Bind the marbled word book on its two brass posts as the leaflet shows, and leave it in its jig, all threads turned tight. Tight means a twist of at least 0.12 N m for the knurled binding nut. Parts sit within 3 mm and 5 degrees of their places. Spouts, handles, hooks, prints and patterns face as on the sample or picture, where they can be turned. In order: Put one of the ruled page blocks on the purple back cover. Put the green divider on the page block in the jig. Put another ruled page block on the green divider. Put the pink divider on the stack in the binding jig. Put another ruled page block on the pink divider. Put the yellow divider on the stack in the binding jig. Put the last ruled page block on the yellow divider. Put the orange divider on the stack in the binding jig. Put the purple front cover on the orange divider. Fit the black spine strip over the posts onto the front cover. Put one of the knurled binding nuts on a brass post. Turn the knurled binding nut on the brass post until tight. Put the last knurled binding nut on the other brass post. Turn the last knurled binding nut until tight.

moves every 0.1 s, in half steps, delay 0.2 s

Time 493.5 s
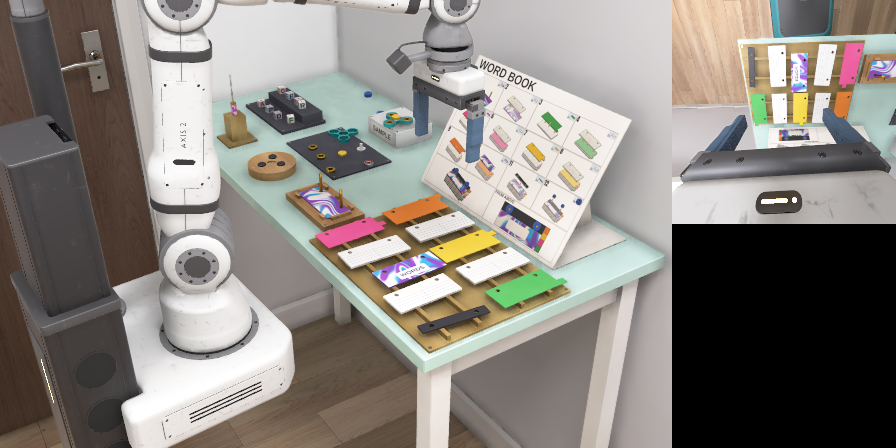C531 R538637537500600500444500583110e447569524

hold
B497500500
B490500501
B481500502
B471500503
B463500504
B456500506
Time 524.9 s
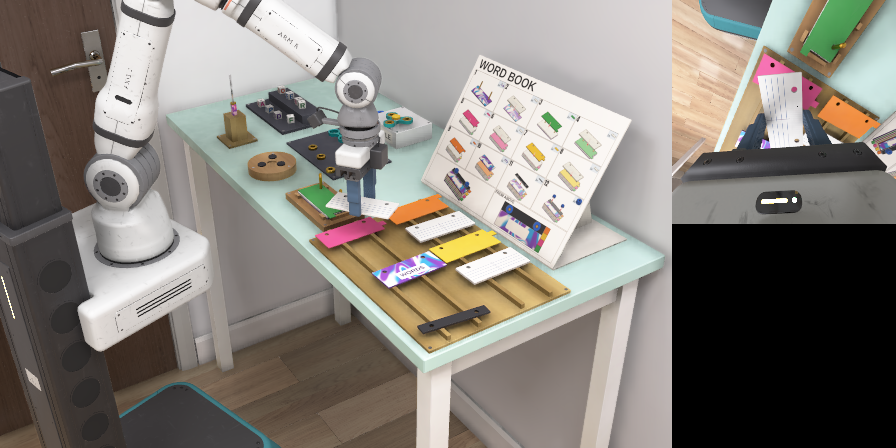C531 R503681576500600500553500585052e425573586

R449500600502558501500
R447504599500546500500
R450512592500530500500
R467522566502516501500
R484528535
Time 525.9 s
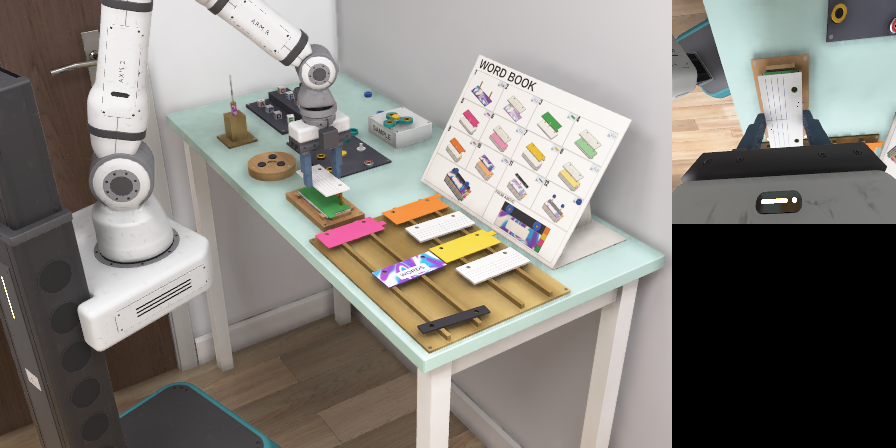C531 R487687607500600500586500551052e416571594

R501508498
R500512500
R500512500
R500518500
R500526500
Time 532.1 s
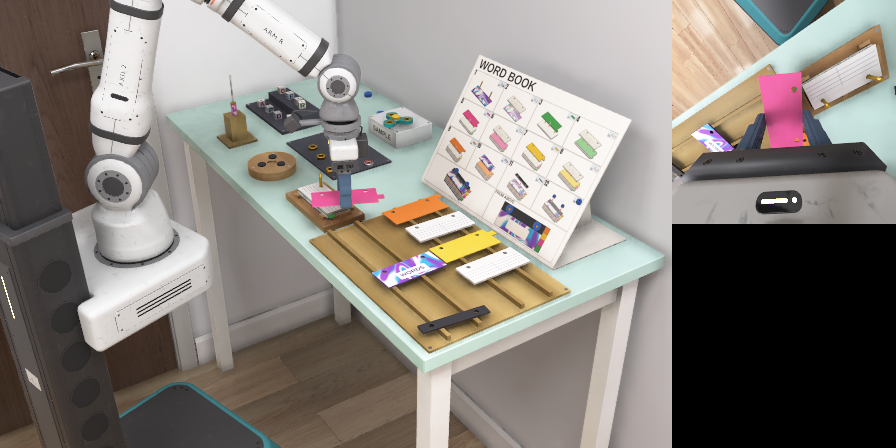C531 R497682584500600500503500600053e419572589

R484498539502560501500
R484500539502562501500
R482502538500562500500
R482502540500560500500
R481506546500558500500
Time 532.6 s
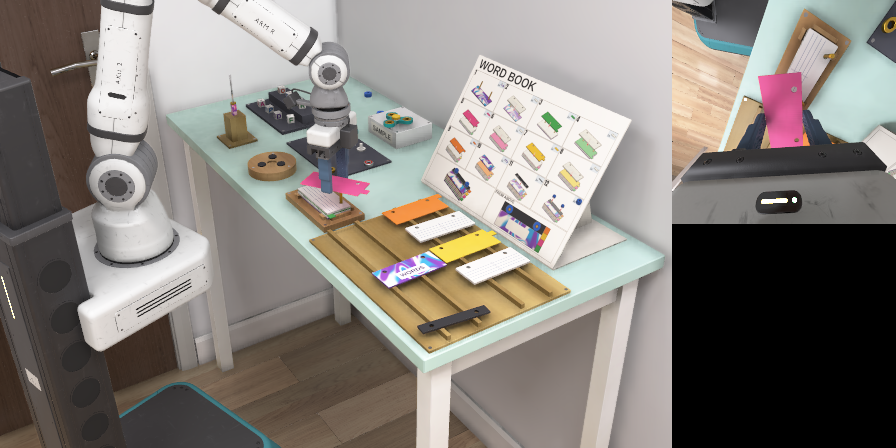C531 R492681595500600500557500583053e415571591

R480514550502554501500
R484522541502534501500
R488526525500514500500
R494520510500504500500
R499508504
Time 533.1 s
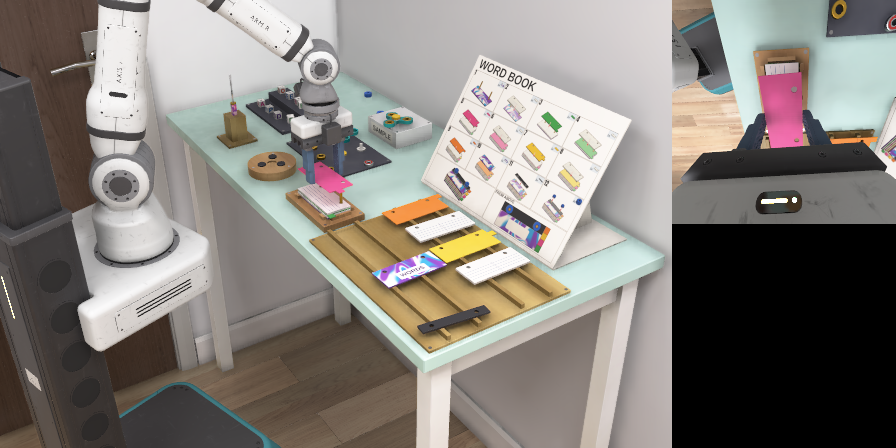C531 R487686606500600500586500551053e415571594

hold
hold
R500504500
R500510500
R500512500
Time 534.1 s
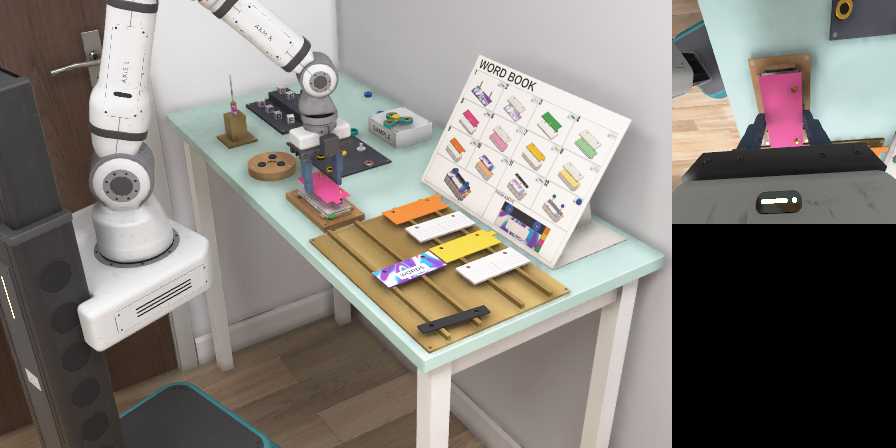C531 R487692607500600500586500551053e419572594

R500514500
R500510500500500500507
R500506500
hold
hold
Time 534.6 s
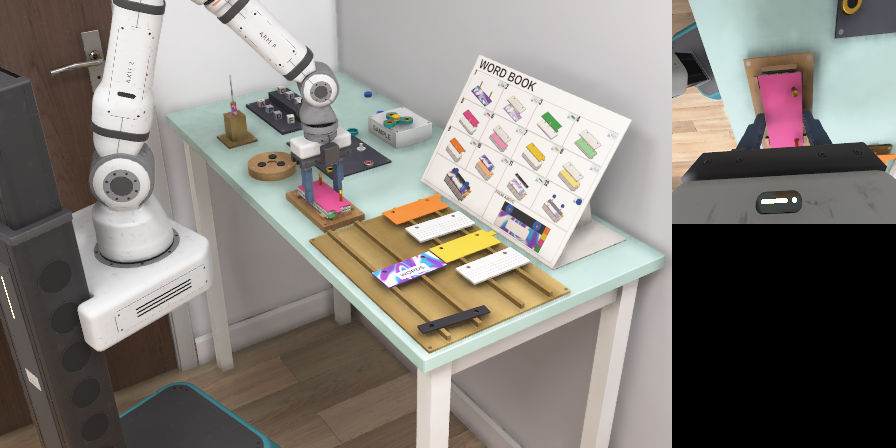C531 R487695607500600500586500551060e422572595

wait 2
R501478498
R507458492
R533448472500496500500
R561450451500488500500
R581470433500472500500
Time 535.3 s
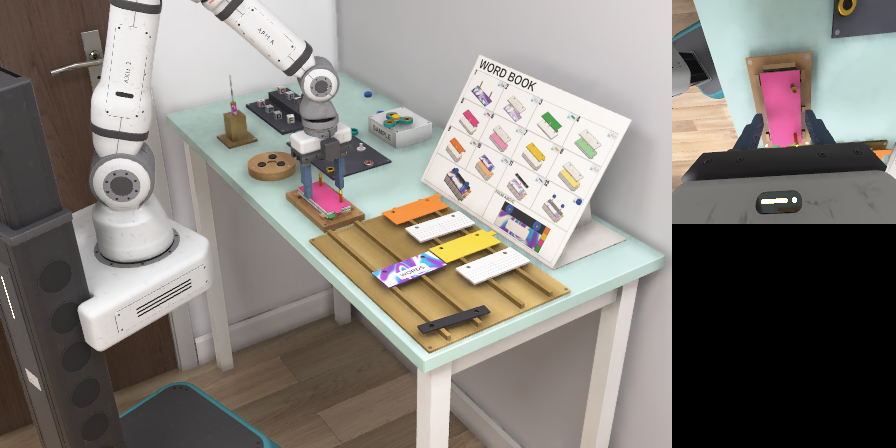C531 R488689606500600500586500551060e419572594

R588492425500454500503
R587506427500444500500
R581508431498438499500
R578508434498436499500
R577512436498436499500
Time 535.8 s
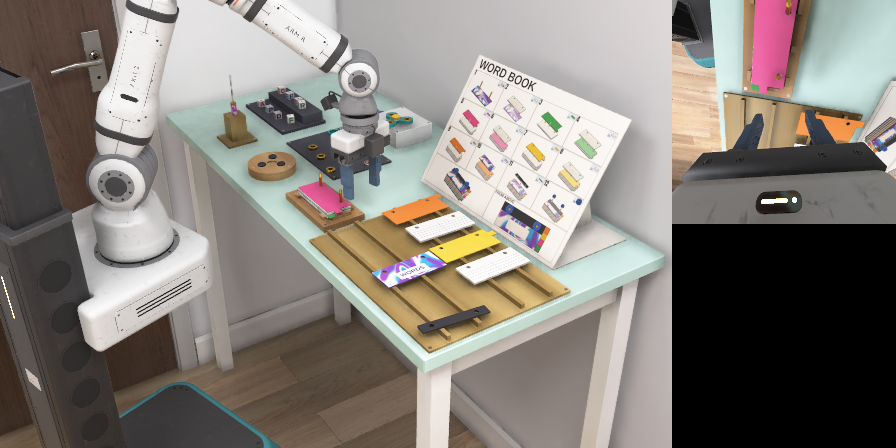C531 R510685588500600501562500579063e434577589

R577514436501436498500
R575512435501436498500
R578512434498436499500
R577514436498436499500
R580514435499438497500
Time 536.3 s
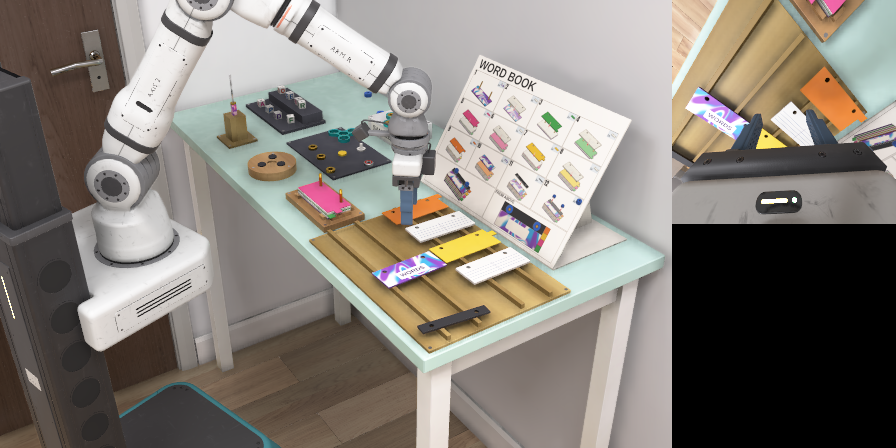C531 R533688568499600500500500600063e452587581

R581512431499440497503
R584514430500450500500
R581514433500464500500
R563512445499478497500
R541506463
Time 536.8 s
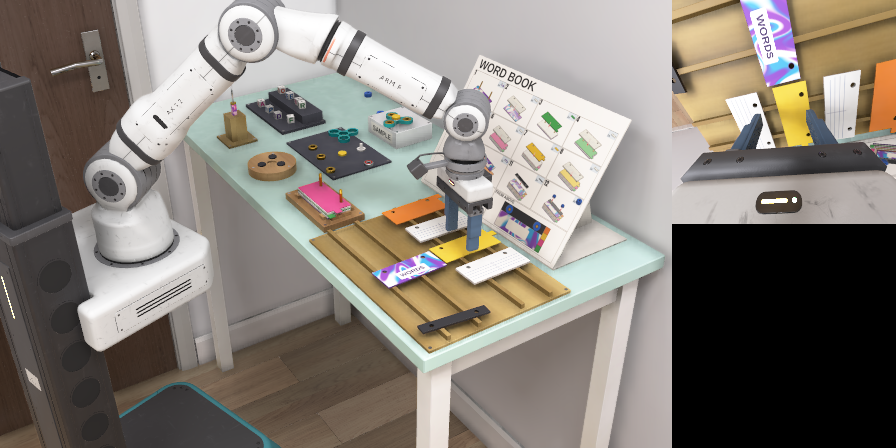C531 R555691550499600501453499588066e470605571

R521500485498498499497
R508500497500500500500
R500500500500500500496
R498500499
R500500500500500500503
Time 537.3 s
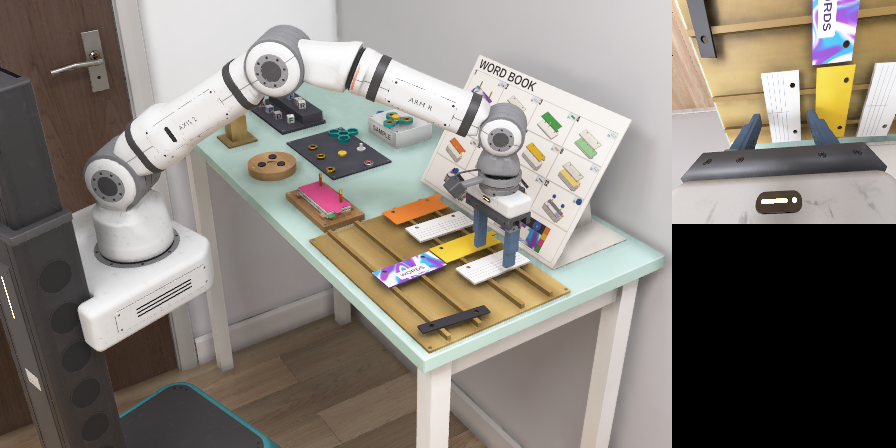C531 R561692545500600500450500586062e474611569

hold
hold
hold
R500512500500500500497
R500526500
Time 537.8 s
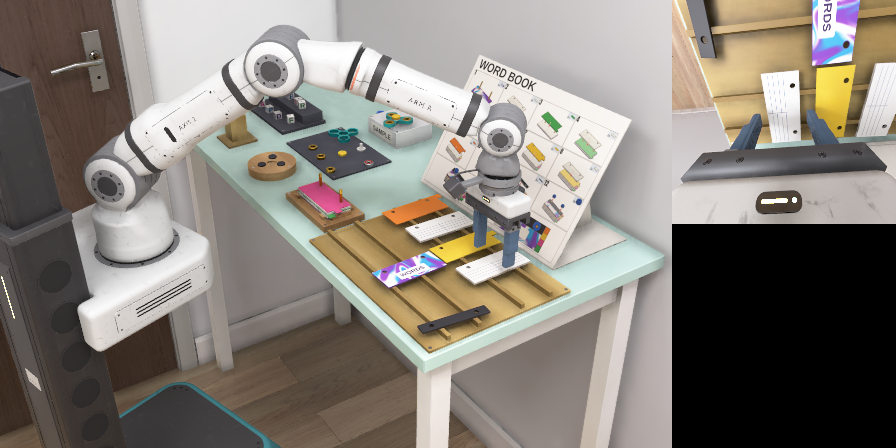C531 R561692545500600500449500586065e474611569

R501530498
R500522500500500500497
R500510500
hold
hold
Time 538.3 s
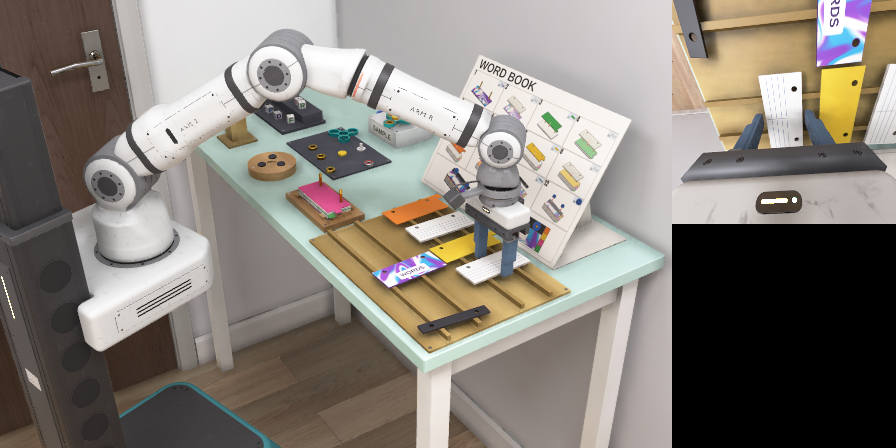C531 R561698545500600500449500586059e476613568

R500498500501500498497
hold
R498500499500500500497
hold
R500500500500500500497
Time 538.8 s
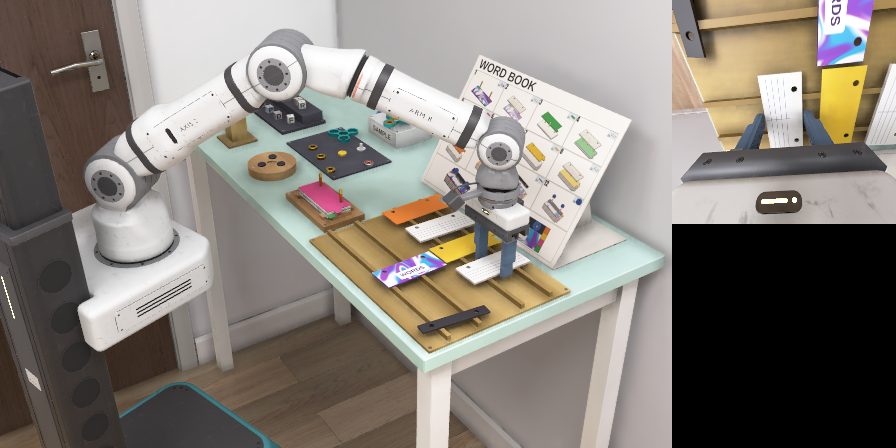C531 R561698545500600500449500586053e475613568

hold
hold
R500500500500500500496
R500500500500500500508
hold
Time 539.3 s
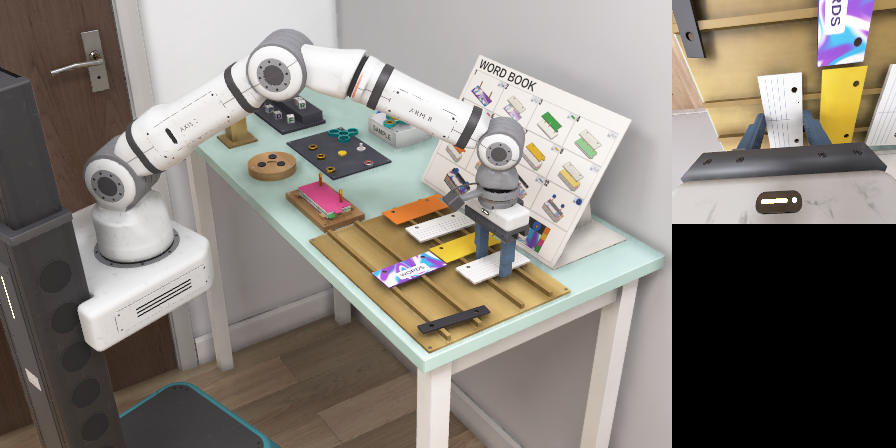C531 R561698545500600500449500586052e475613568

hold
hold
hold
R500476500
R497452503500502500500
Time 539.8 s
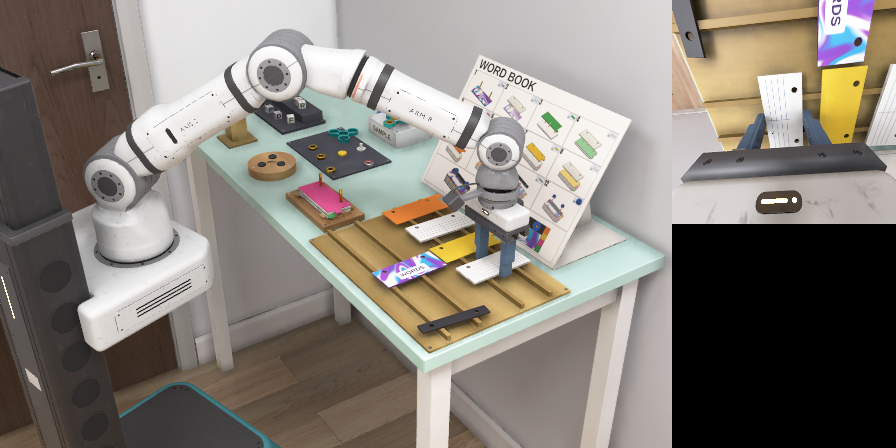C531 R561698545500600500449500586052e475613568

R480428518500510500500
R458420535500520500500
R433438555500536500500
R416470570499550502500
R412492575501558503500
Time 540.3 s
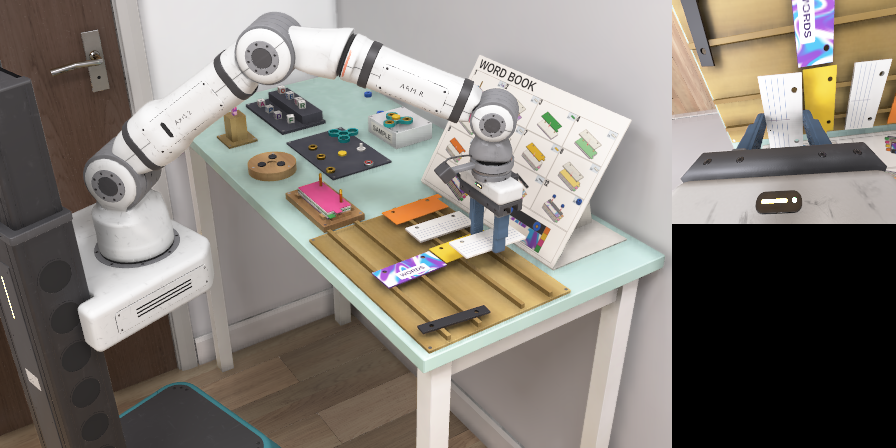C531 R555682550501600500459500591052e465599573

R412498575502562501500
R413500573502564501500
R413500573501564503500
R415500572501564503500
R413500571500564500500
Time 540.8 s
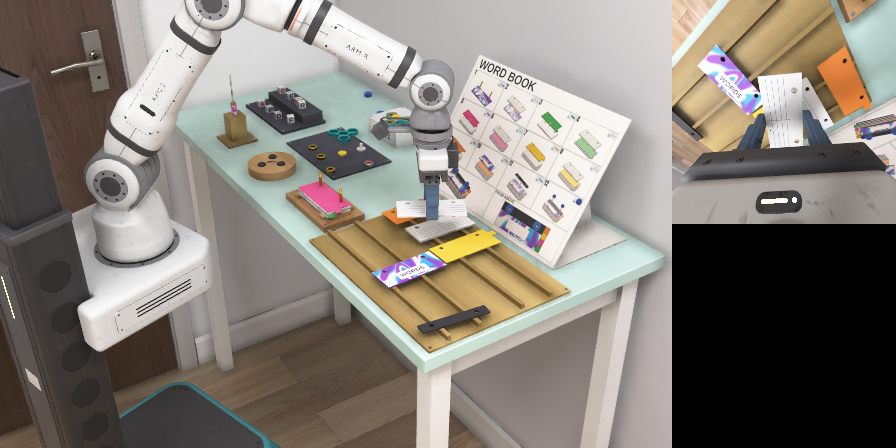C531 R531681570501600500514500599052e446583583

R413500571500564500500
R413498571502564501500
R412498575502562501500
R409500578502558501500
R409506576501544503500
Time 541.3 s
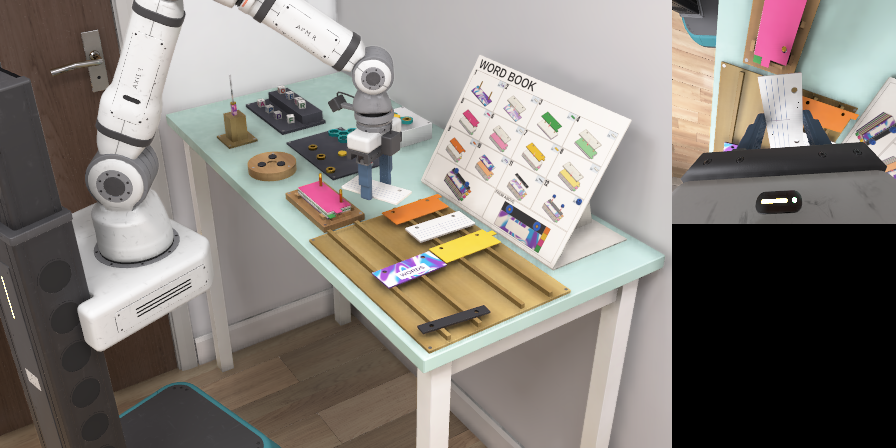C531 R508681589501600500568500574052e426574591

R419512569501528503500
R444522549502514501500
R470528527502506501500
R489520511
hold
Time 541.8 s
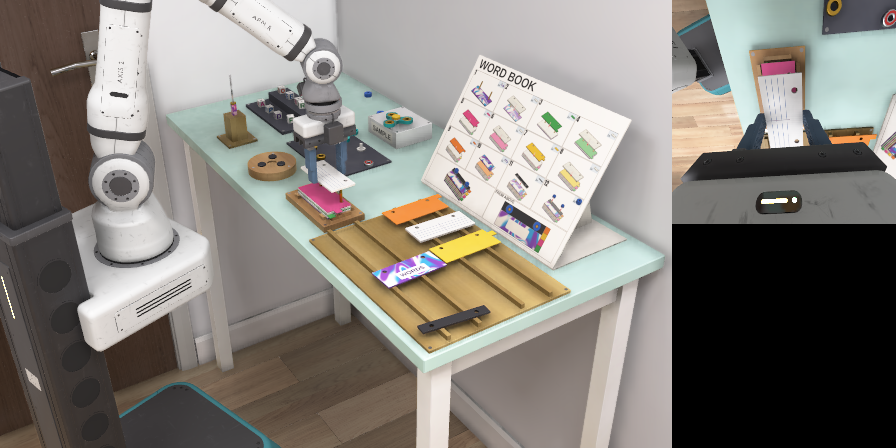C531 R488685606501600500586500551052e415571594

hold
hold
R501506498
R501510498
R500512500
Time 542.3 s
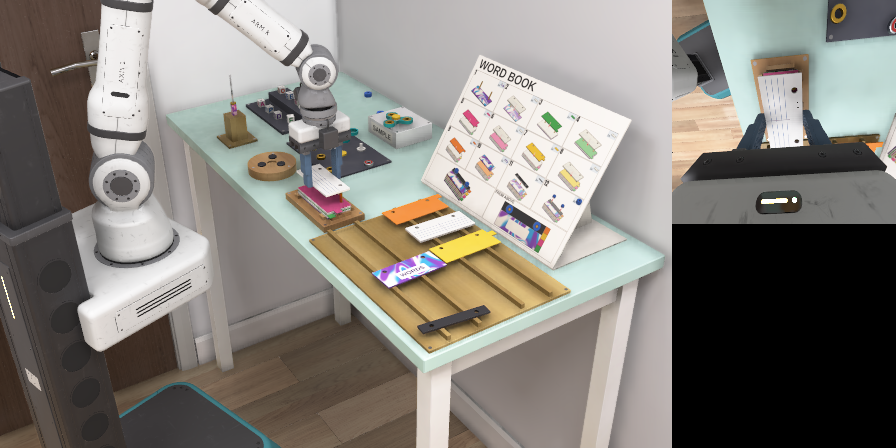C531 R487687607500600500586500550052e416571594

R500512500
R500516500
R500520500
R500520500
R500518500
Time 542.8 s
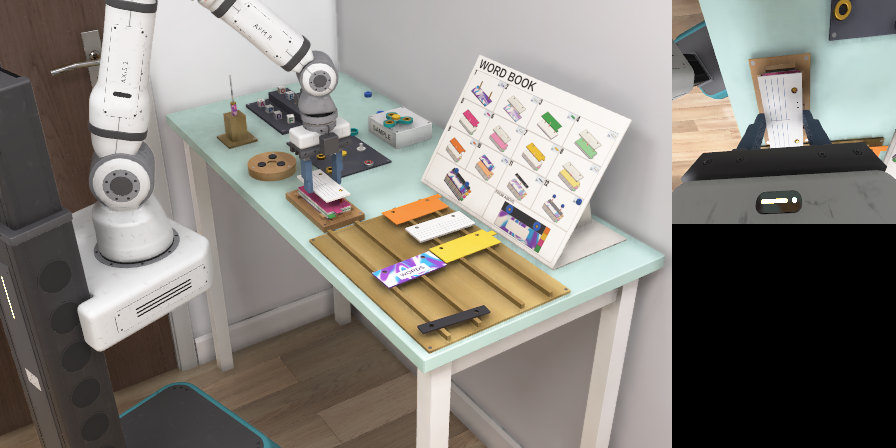C531 R487691607500600500586500551052e419572594

R500514500
R500510500500500500510
R500506500500500500507
hold
hold
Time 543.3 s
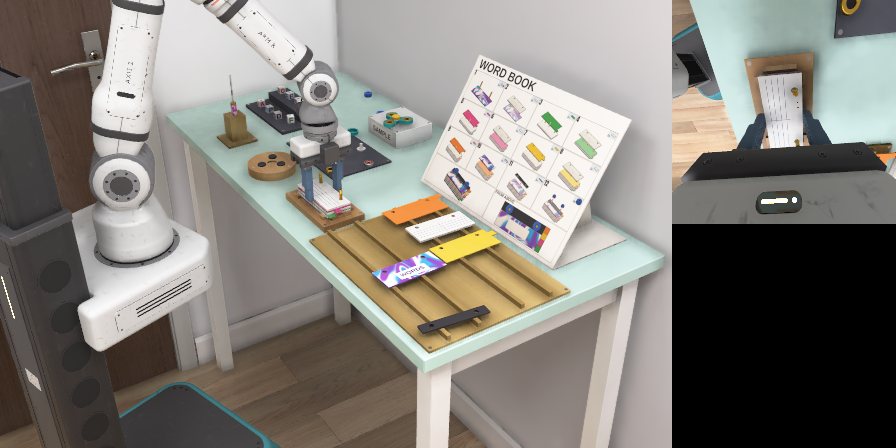C531 R487695607500600500586500551054e421572595

hold
hold
R501480498
R507460494500498500500
R530448478500494500500
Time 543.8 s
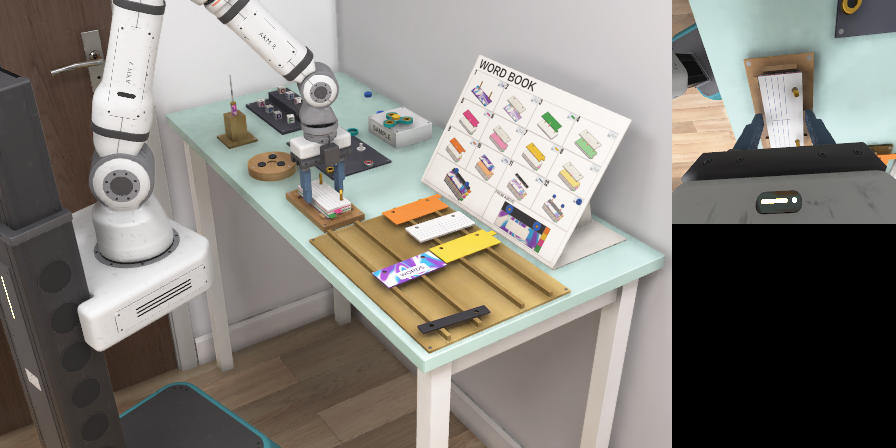C531 R487694607500600500586500551059e420572595

R559452459500486500500
R577472447500468500500
R581492444498450499503
R575502448498442499500
R566506453500440500500
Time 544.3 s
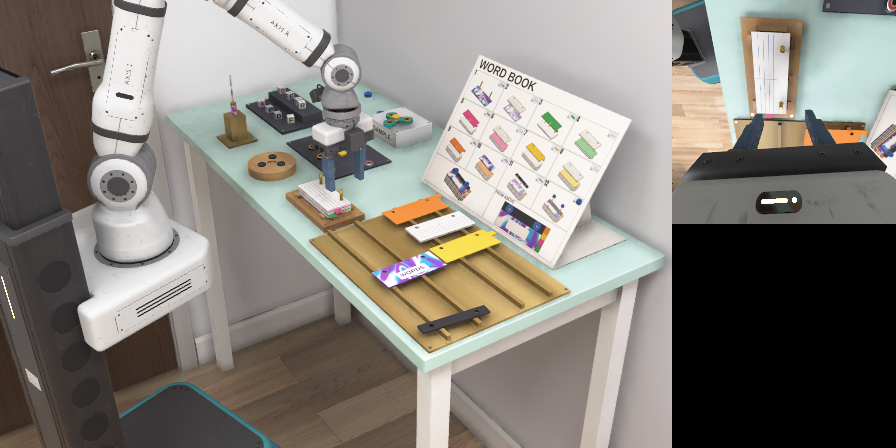C531 R502684596500600500572500569059e426574592

R564506454500440500500
R564508454499440497500
R563510456499440497500
R563512456498440499500
R564512454500440500500
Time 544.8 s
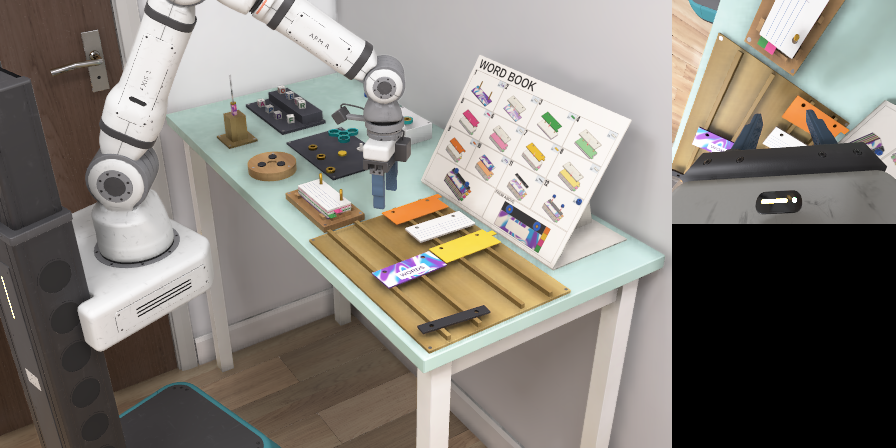C531 R520686584500600500524500597062e441580588

R563512456500438500500
R564512454499440497500
R568514454499442497503
R572514449500448500500
R575514448500458500500
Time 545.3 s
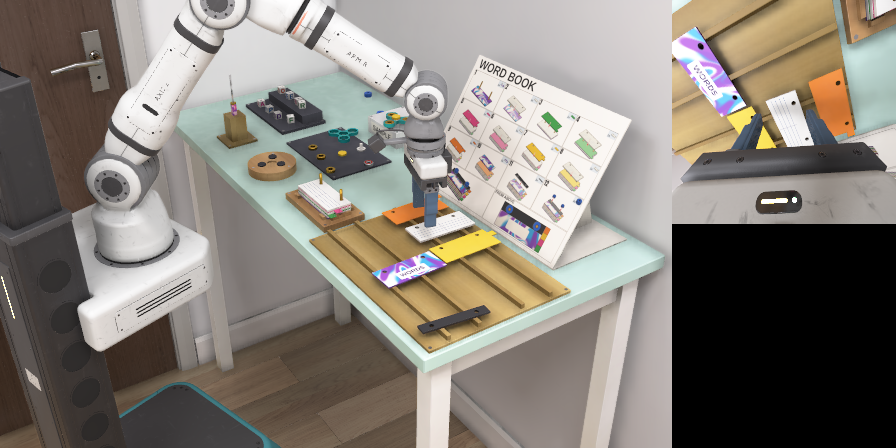C531 R537689571500600500469500595063e456589582

R560512457498476499500
R542508471499490497500
R520504487
R506500496500500500500
R500500500500500500500
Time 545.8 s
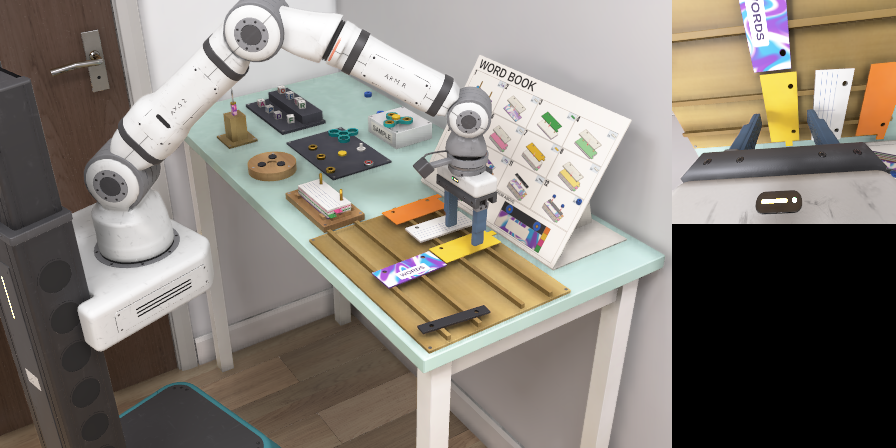C531 R551692562500600500450500586065e467599577

hold
R498502499500500500497
R499512502500500500496
R499526502
R500528500500500500497
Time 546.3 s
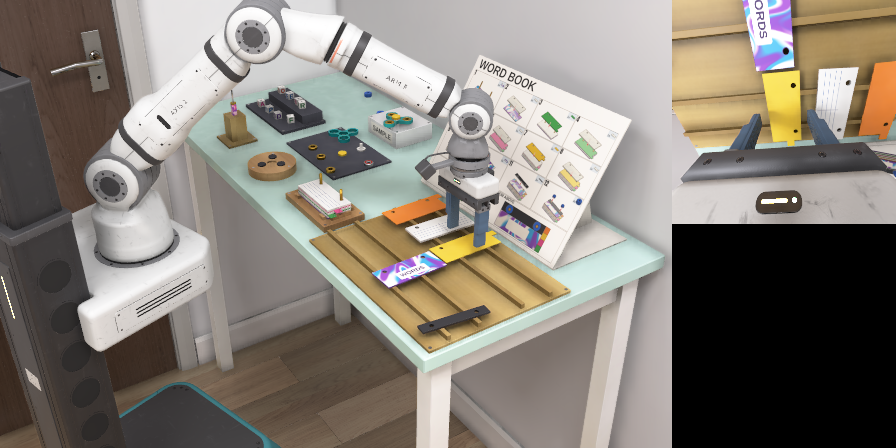C531 R551693562500600500449500586061e467600577

R500522500
R500512500
hold
hold
R498500499500500500497
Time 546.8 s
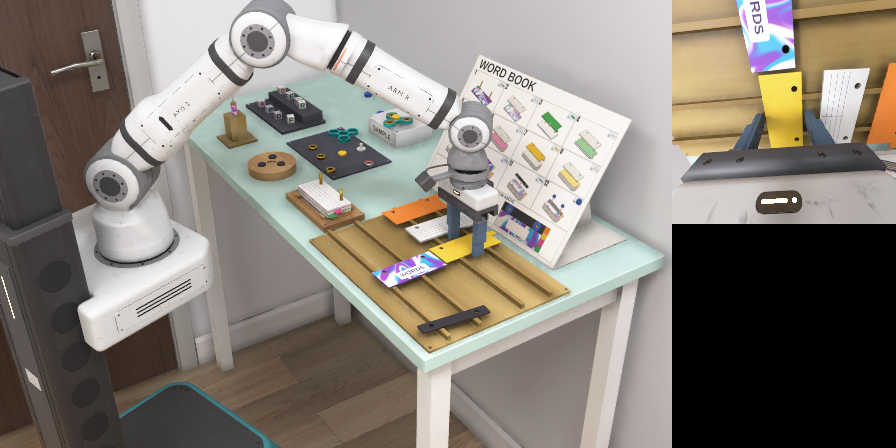C531 R551698562500600500449500586058e468601577

hold
R500500500500500500497
hold
hold
hold
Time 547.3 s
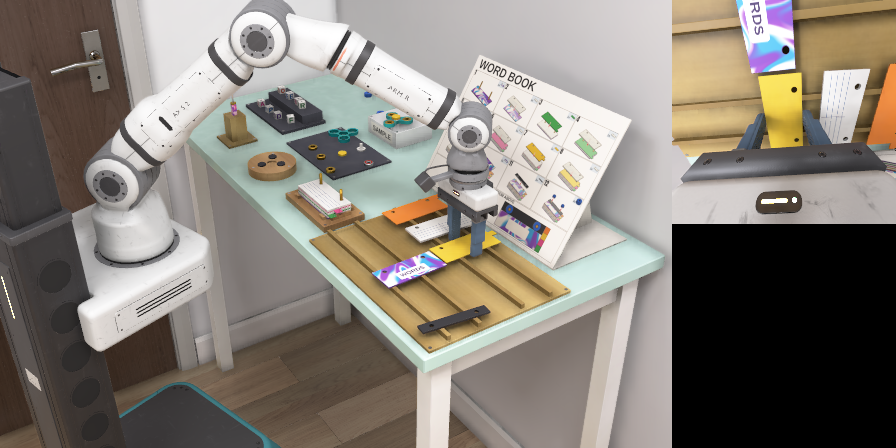C531 R551698562500600500449500586053e468601577

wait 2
R500478500
R497456503500502500500
R482432512500512500500
R464422524500522500500
R443438540500538500500
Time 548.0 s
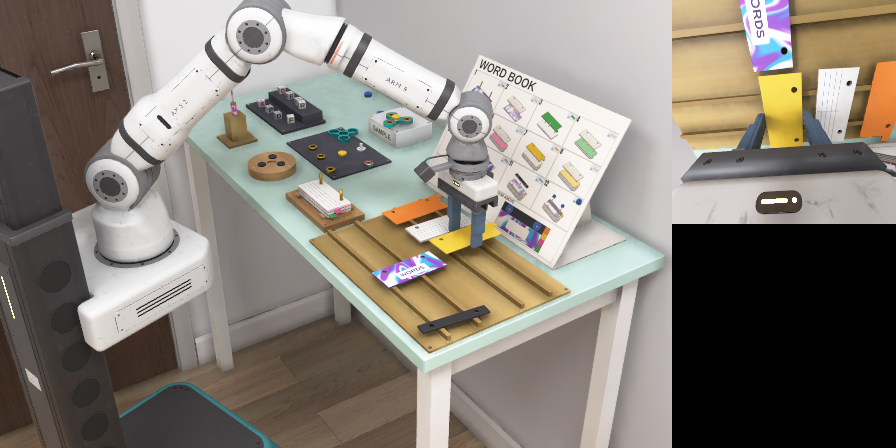C531 R550690563500600500453500588053e465598578

R428466551500552500500
R425488554500560500500
R425496552500562500500
R426500550501560503500
R428500551501560503500
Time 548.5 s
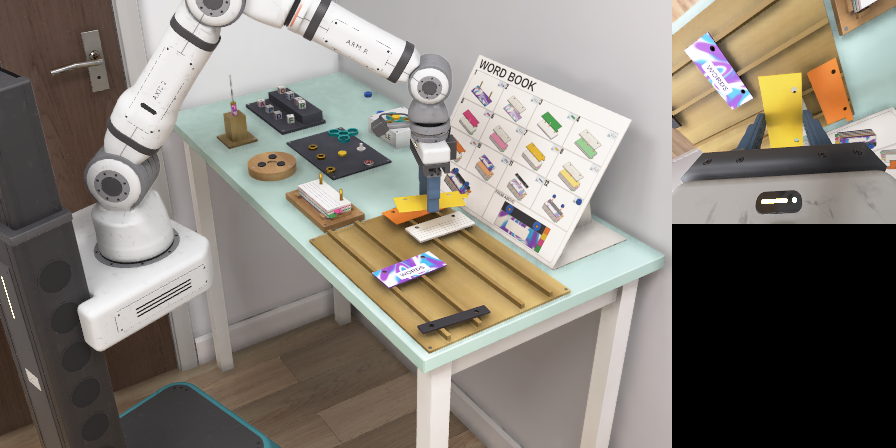C531 R532681576501600500498500600053e448584585

R428500551502562501500
R428500551500562500500
R427500548500560500500
R428500551502560501500
R425500554502560501500
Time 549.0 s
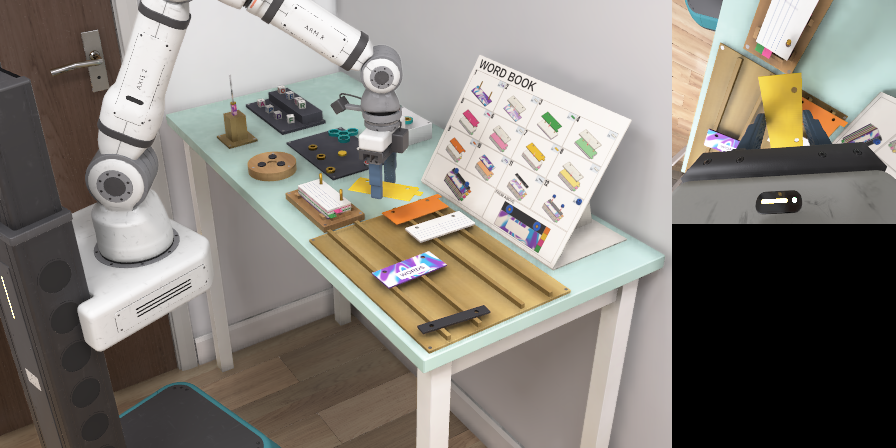C531 R512681589501600499552500585053e432576590

R419500556502558501500
R417506557502548501500
R420512554501534503500
R446522539499518502500
R472528521
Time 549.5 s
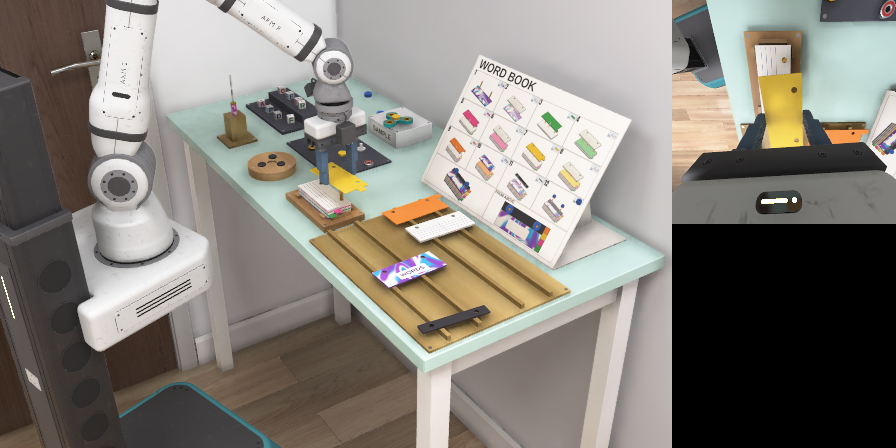C531 R490683604500600500585500553053e416571593

R491520507
R497506501
hold
hold
R502504501
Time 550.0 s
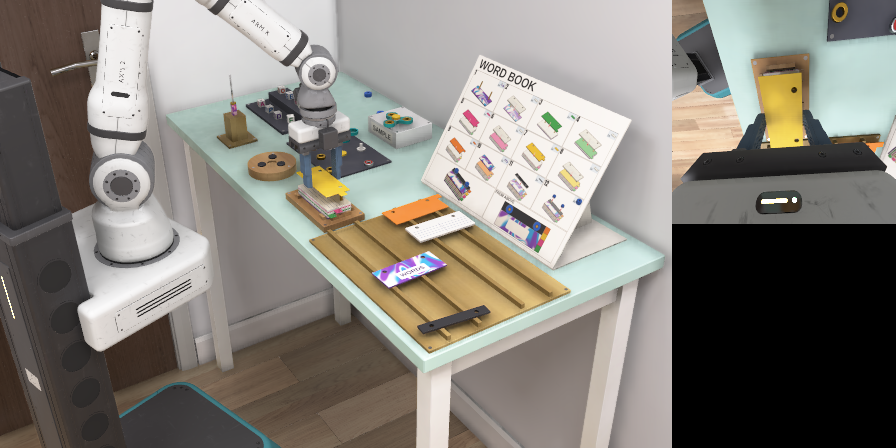C531 R487687607500600500586500551053e416571594

R501510503
R501512503
R500512500
R500516500
R500522500
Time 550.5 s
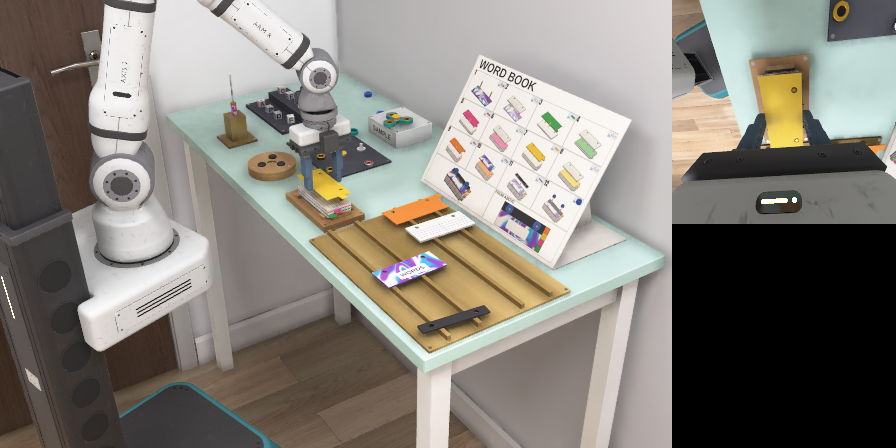C531 R487689607500600500586500551053e417571594

R500522500
R500516500500500500507
hold
hold
hold
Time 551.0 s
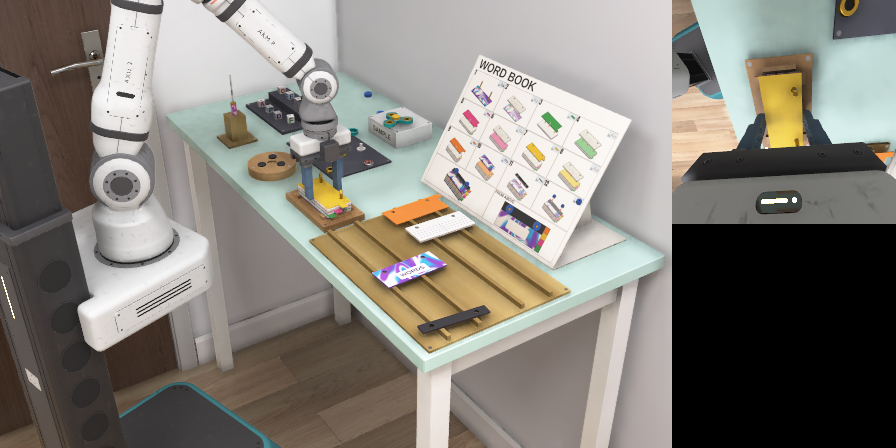C531 R487694607500600500586500551058e421572595

hold
hold
R503480497
R511460494500498500500
R539452479501486498500
R567462467500472500500
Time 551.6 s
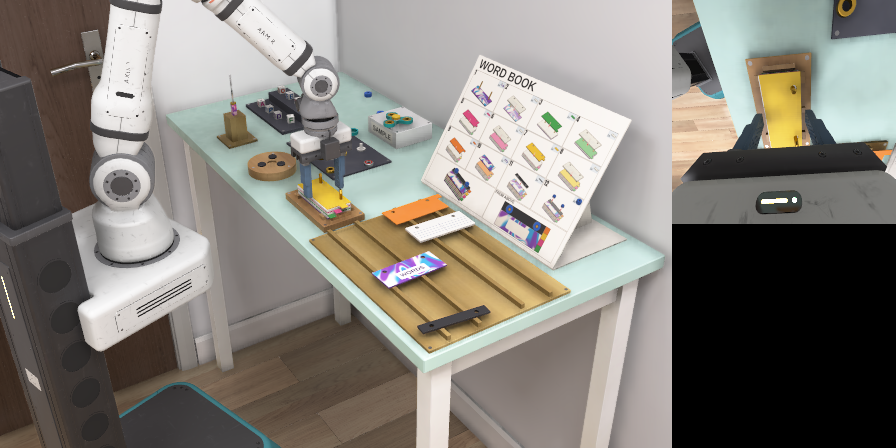C531 R489688606500600500585500552060e418571594

R576480461500458500500
R571494464500444500500
R563502467500438500500
R562506469500438500503
R559508470498436499500
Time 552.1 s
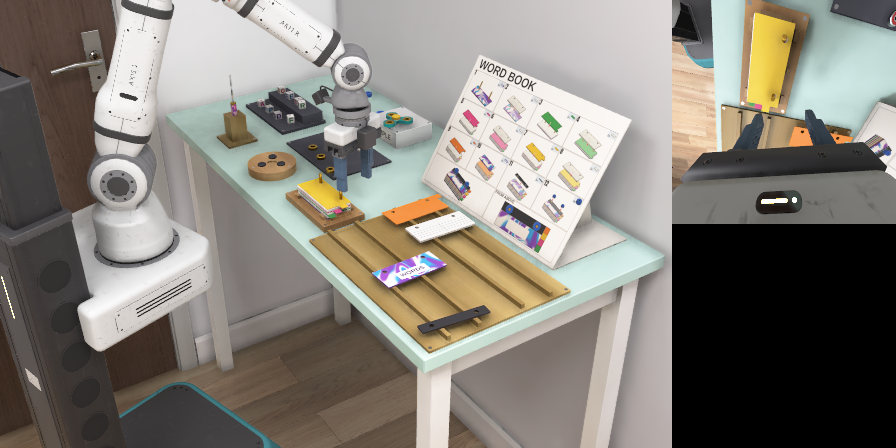C531 R506684597500600500558500582060e429575592

R558508469499436497500
R557510471501438498500
R557512471500438500500
R558514469498436499500
R559516470498436499500
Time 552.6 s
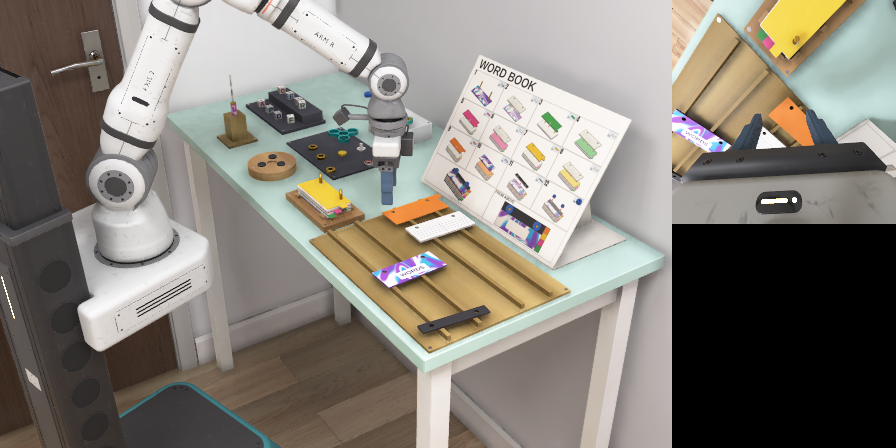C531 R522687589500600501502499600063e443581590

R565518466500442500503
R571518464500448500500
R560516468501466498500
R544512477501484498500
R524506488499494497497
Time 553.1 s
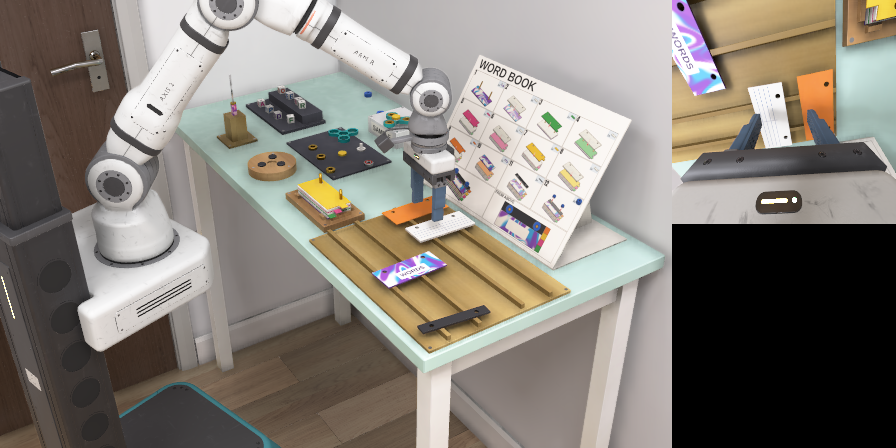C531 R539691580499600500455499589066e457590586

hold
R497498501500502500496
hold
R500500500500500500503
hold
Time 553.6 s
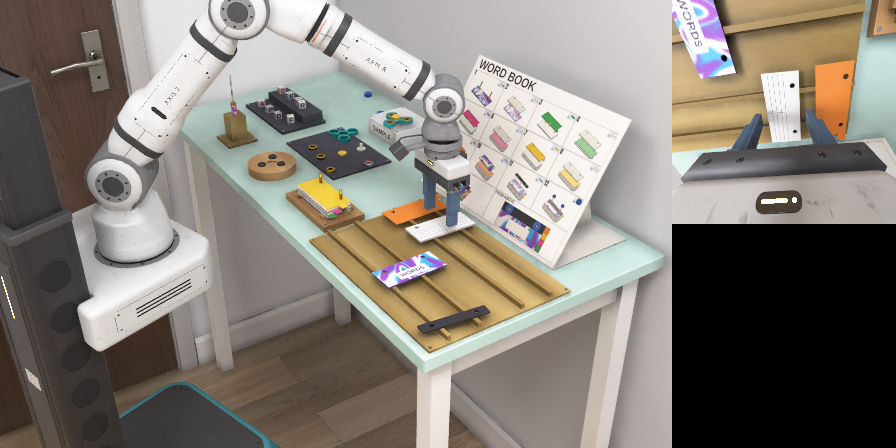C531 R542692579500600500453500588062e459592585

hold
R500514500500500500497
R501526498
R501530498
R500522500
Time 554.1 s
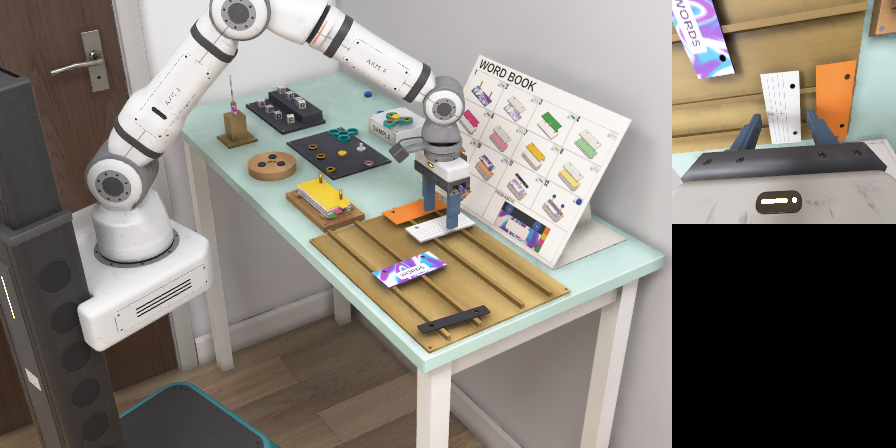C531 R542695579500600500453500588064e461593585

R500512500500500500497
hold
hold
R500498500500500500497
hold
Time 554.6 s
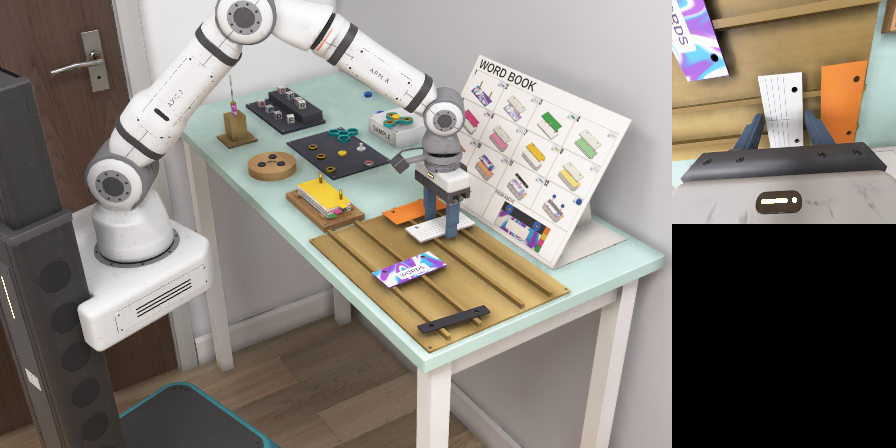C531 R542698579500600500453500588059e462594585

R500500500500500500497
hold
R500500500500500500497
hold
hold
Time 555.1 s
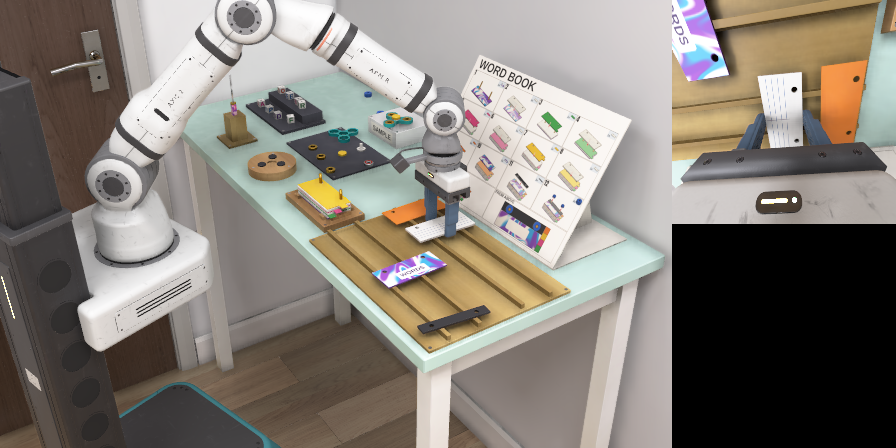C531 R542698579500600500453500588053e462594585

R500498500500500500496
R500498500500500500508
hold
R500500500
hold
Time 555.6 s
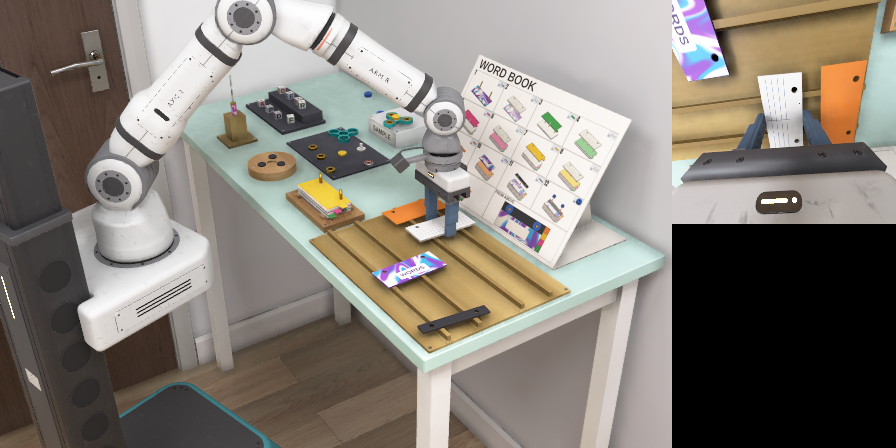C531 R542698579500600500453500588052e462594585

hold
R500478500
R495454502500504500500
R478428511500518500500
R460420520500534500500
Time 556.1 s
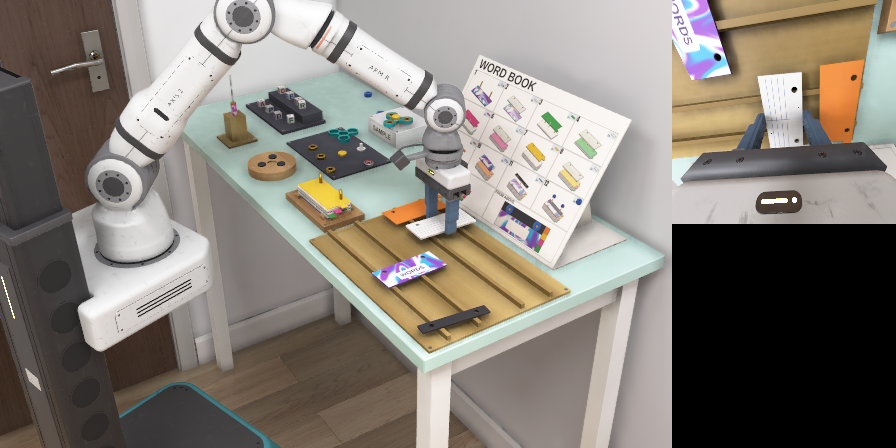C531 R542693579500600500454500589052e460592585

R443440529500548500500
R435470534500558500500
R432490535499564502500
R430498535501564503500
R430500535502564501500
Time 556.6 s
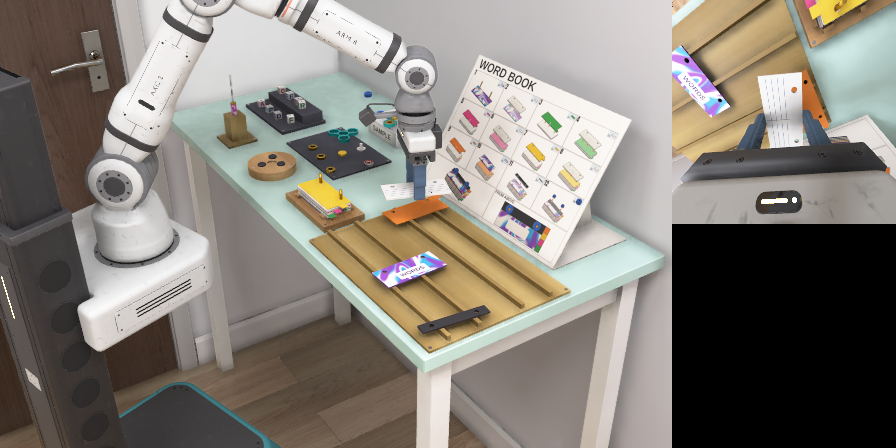C531 R527681587500600499498501600052e444581589

R433500533500564500500
R432500535500564500500
R431500537502564501500
R429500536502564501500
R427500537502562501500
